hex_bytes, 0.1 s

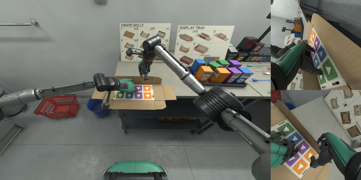R 50 373 441, 9 94 -34, -23 35 91, 36, tips 16 12 113, 15 81 115, 6 43 74, -10 40 66, -22 39 60. L -39 426 387, 2 80 60, -100 1 2, 55, tips 9 0 125, 11 -96 125, 6 -44 67, -10 -42 59, -21 -40 54. Base. Head 0 38. Camera 438, 0 74 68, 100 0 0

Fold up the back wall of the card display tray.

84C73B8187A07997066E08017C981780F8168048008008008008008008008008007F88068057F98B280569C7FF80E7FC8007EA7FF80080080C80580680E7F880880E800800800800800
